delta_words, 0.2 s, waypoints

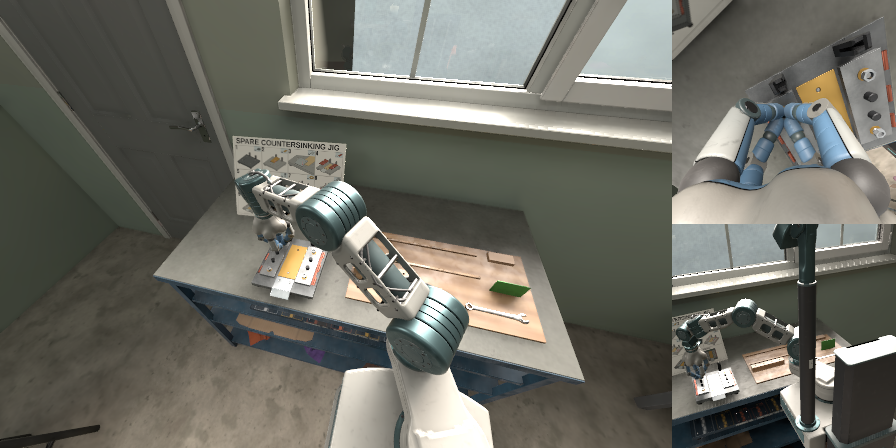R -190 662 517, 7 99 10, 7 9 -99, 6, tips 0 -12 158, 13 0 158, 0 13 158, -13 0 158. Base. Camera 728, 0 74 67, 100 0 0

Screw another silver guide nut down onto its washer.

R down 4 tipnear 1 ccw 17 tipright 2 close 1t500501500i498500499m500499500r501500499 B500500500
